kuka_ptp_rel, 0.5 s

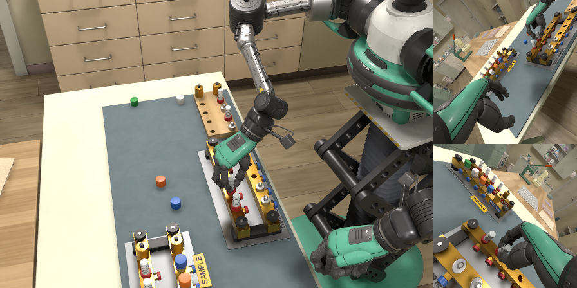R joints 93 16 -102 99 45 -72 86, 500 68 92, 2 -1 -100, 99 14 2, 7, tips 16 35 124, 24 56 125, 6 58 125, -10 43 56, -22 42 51. L joints 100 102 -96 112 105 -54 -28, 417 419 170, 0 -1 -100, -85 53 0, 42, tips 15 -18 124, 24 -75 126, 6 -75 125, -9 -40 66, -21 -39 60. Torso joints 262. Base. Camera 821 857 945, -26 -72 -65, -94 34 0

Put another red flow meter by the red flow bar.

R: PTP_REL {A1 -1.89, A2 -0.56, A3 -0.98, A4 -1.50, A5 -1.94, A6 1.26, A7 0.50}
R: GRIP(0.0)
L: PTP_REL {A1 -0.03, A2 -0.27, A3 -0.06, A4 -0.30, A5 0.05, A6 0.03, A7 -0.04}
L: GRIP(41.4)
